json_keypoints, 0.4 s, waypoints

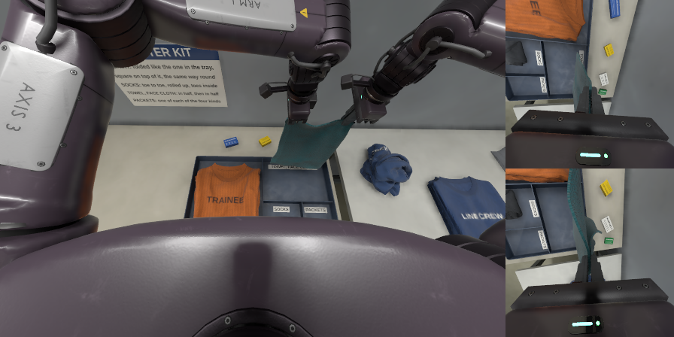R 497 -299 384, 20 6 -98, 98 -3 20, 5. L 499 -125 383, 20 -4 -98, 98 -1 20, 3. Base. Head 0 63. Camera 121 -4 793, 45 0 -89, 0 -100 0
{"right": {"points": [473.3, -306.3, 501.6, 484.8, -298.2, 381.8, 509.1, -298.9, 386.7]}, "left": {"points": [474.8, -120.1, 500.8, 510.4, -125.4, 385.7, 487.9, -125.1, 381.1]}, "base": [0.0, 0.0, 0.000], "head": [-0.001, 1.100]}

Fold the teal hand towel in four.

{"right": {"points": [472.6, -305.8, 523.4, 484.3, -297.7, 403.7, 508.0, -298.3, 408.4]}, "left": {"points": [474.7, -119.8, 523.3, 508.7, -125.1, 407.9, 489.1, -124.8, 403.9]}, "base": [0.0, -0.1, 0.000], "head": [0.001, 1.099]}
